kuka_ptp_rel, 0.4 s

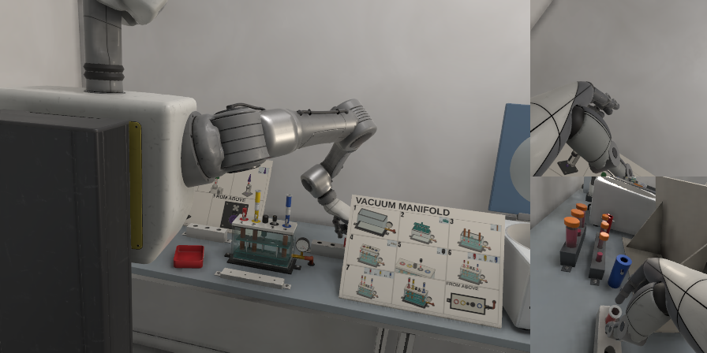R joints 82 57 -117 63 -100 73 -27, 656 -529 880, 24 -13 -96, -47 -88 0, 18, tips 15 27 134, 17 75 135, 7 47 80, -11 43 71. L joints 24 36 -31 135 -12 -49 117, 599 99 1222, 54 -83 -16, -81 -45 -38, 104, tips 9 10 133, 25 -112 135, 7 -113 135, -11 -113 131. Torso joints 776. Base. Camera -620 -364 1416, 96 10 -27, 12 -99 7

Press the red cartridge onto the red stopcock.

R: PTP_REL {A1 -0.64, A2 -0.41, A3 0.05, A4 -0.61, A5 -0.08, A6 -0.43, A7 0.06}
R: GRIP(18.1)
